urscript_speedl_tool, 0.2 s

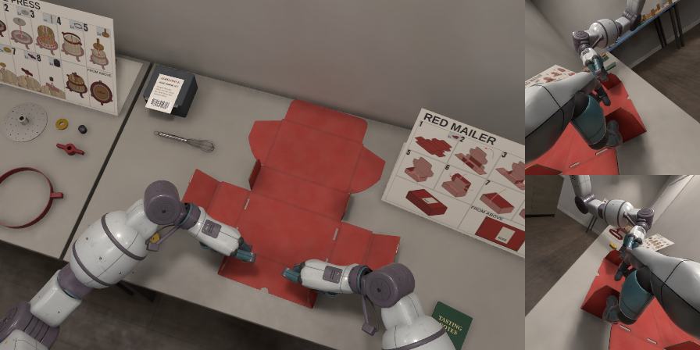R 64 1335 258, -26 96 9, -90 -28 34, 23, tips 24 29 133, 25 91 135, 8 54 93. L -113 1337 331, 26 96 -10, -90 28 33, 23, tips 24 -30 132, 25 -91 135, 8 -54 93. Base. Camera 2194, -3 92 38, 100 3 0

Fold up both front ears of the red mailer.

speedl(in_tool([-0.004, 0.081, 0.060, -0.42, 0.00, -0.01]), a=5) # right
rq_move(196) # right
set_thumb([0.000, -0.013, 0.005]) # right
set_index([0.000, 0.000, 0.000]) # right
set_middle([0.000, 0.000, 0.000]) # right
speedl(in_tool([0.002, -0.080, 0.063, 0.41, 0.01, 0.01]), a=5) # left
rq_move(196) # left
set_thumb([-0.001, 0.016, 0.005]) # left
set_index([0.000, 0.000, 0.000]) # left
set_middle([0.000, 0.000, 0.000]) # left
set_base([0.002, 0.000, 0.00])
